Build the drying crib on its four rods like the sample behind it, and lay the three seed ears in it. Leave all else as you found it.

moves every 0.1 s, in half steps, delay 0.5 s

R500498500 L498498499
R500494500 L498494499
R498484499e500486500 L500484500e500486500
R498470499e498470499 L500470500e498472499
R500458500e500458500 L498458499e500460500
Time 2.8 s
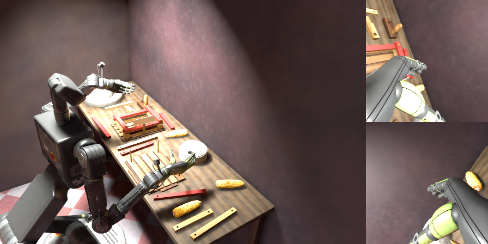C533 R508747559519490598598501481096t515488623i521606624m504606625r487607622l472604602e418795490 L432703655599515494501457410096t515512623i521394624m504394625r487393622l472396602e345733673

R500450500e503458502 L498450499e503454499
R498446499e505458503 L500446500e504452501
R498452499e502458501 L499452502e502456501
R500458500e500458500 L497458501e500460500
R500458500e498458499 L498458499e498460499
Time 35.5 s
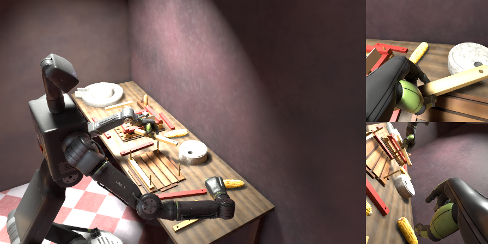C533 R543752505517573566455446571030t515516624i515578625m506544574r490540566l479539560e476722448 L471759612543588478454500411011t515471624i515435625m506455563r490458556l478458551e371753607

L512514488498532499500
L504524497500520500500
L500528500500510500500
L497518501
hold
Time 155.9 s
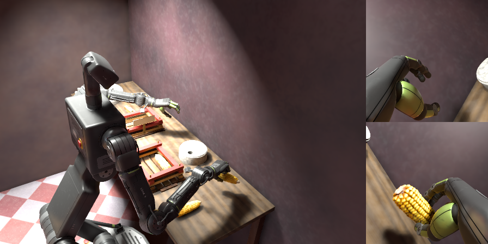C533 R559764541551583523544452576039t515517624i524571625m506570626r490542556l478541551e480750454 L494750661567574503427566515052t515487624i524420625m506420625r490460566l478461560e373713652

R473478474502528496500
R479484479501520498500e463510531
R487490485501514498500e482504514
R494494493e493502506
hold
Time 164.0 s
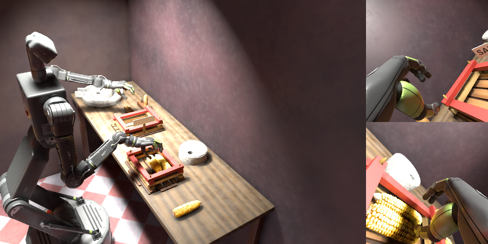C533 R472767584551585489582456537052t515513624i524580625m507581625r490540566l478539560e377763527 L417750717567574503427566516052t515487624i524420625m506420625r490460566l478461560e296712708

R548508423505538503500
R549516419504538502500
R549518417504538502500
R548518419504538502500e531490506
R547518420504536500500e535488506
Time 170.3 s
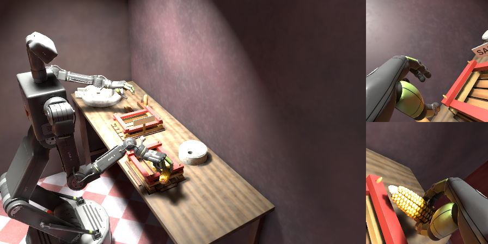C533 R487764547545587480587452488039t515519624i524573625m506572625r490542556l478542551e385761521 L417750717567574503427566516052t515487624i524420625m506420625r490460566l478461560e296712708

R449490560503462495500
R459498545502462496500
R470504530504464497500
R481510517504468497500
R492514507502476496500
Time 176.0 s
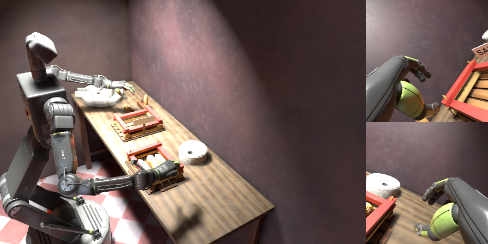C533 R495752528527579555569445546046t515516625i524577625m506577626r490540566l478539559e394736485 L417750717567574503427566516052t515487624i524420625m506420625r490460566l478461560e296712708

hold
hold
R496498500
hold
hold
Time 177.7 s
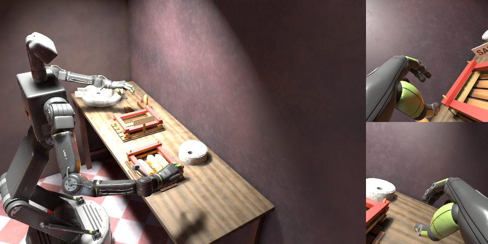C533 R498751525528576559568441544046t515516625i524577625m506577626r490540566l478539559e396737487 L417750717567574503427566516052t515487624i524420625m506420625r490460566l478461560e296713708

done
